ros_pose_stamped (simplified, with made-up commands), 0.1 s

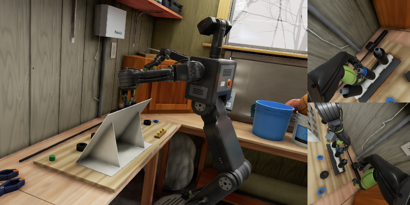R 514 -45 331, 0 0 -100, 55 84 1, 35, tips 15 22 124, 24 72 126, 6 72 126, -10 40 66, -22 39 60. L 507 156 183, 1 0 -100, -100 0 -1, 19, tips 15 -30 125, 24 -64 125, 6 -63 125, -10 -40 66, -22 -39 60. Base. Camera -572 1315 584, 58 -78 -24, -78 -62 12
right_pose: {position: {x: 0.5142, y: -0.0452, z: 0.3309}, orientation: {x: 0.285, y: 0.958, z: 0.003, w: 0.001}}
right_gripper: {position: 0.0345}
right_thumb: {thumb_x: 0.0149, thumb_y: 0.0222, thumb_z: 0.1243}
right_index: {index_x: 0.0241, index_y: 0.0715, index_z: 0.1256}
right_middle: {middle_x: 0.0062, middle_y: 0.0719, middle_z: 0.1257}
right_ring: {ring_x: -0.0099, ring_y: 0.0402, ring_z: 0.0659}
right_little: {little_x: -0.0216, little_y: 0.0387, little_z: 0.0596}
left_pose: {position: {x: 0.5071, y: 0.1565, z: 0.1832}, orientation: {x: -0.705, y: 0.709, z: -0.002, w: 0.002}}
left_gripper: {position: 0.0188}
left_thumb: {thumb_x: 0.0150, thumb_y: -0.0296, thumb_z: 0.1248}
left_index: {index_x: 0.0241, index_y: -0.0637, index_z: 0.1251}
left_middle: {middle_x: 0.0060, middle_y: -0.0633, middle_z: 0.1251}
left_ring: {ring_x: -0.0100, ring_y: -0.0402, ring_z: 0.0659}
left_little: {little_x: -0.0216, little_y: -0.0392, little_z: 0.0597}
base: {forward: 0.0000, left: 0.0000, turn_left: 0.000}

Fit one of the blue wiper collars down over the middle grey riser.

right_pose: {position: {x: 0.5143, y: -0.0452, z: 0.3309}, orientation: {x: 0.285, y: 0.958, z: 0.003, w: 0.001}}
right_gripper: {position: 0.0344}
right_thumb: {thumb_x: 0.0150, thumb_y: 0.0221, thumb_z: 0.1243}
right_index: {index_x: 0.0241, index_y: 0.0716, index_z: 0.1256}
right_middle: {middle_x: 0.0062, middle_y: 0.0723, middle_z: 0.1257}
right_ring: {ring_x: -0.0100, ring_y: 0.0404, ring_z: 0.0656}
right_little: {little_x: -0.0211, little_y: 0.0395, little_z: 0.0589}
left_pose: {position: {x: 0.5062, y: 0.1570, z: 0.1795}, orientation: {x: -0.705, y: 0.709, z: 0.000, w: 0.001}}
left_gripper: {position: 0.0204}
left_thumb: {thumb_x: 0.0150, thumb_y: -0.0285, thumb_z: 0.1243}
left_index: {index_x: 0.0237, index_y: -0.0641, index_z: 0.1259}
left_middle: {middle_x: 0.0070, middle_y: -0.0633, middle_z: 0.1251}
left_ring: {ring_x: -0.0098, ring_y: -0.0398, ring_z: 0.0657}
left_little: {little_x: -0.0213, little_y: -0.0392, little_z: 0.0598}
